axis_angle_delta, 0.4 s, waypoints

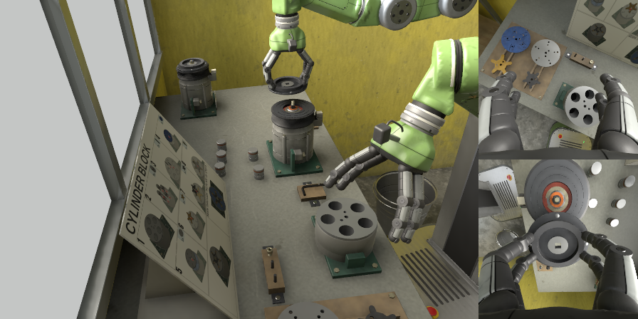R 518 -228 212, 0 0 -100, 98 -20 0, 73, tips 18 -45 146, 18 44 146, -18 44 146, -18 -45 146. L 592 289 199, 54 9 -84, 21 -98 3, 126, tips 18 74 147, 18 -74 147, -18 -74 147, -18 74 147. Base. Camera 899 689 637, -19 -80 -57, -96 29 -8

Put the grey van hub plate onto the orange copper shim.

right position: 0.3 1.8 0.1; gripper: 5.8; thumb: 0.0 1.7 -0.2; index: 0.0 -2.4 -0.3; middle: 0.0 -2.5 -0.4; ring: 0.0 2.6 -0.3
left position: 0.0 0.0 0.0
base: 0.0 0.0 0.0
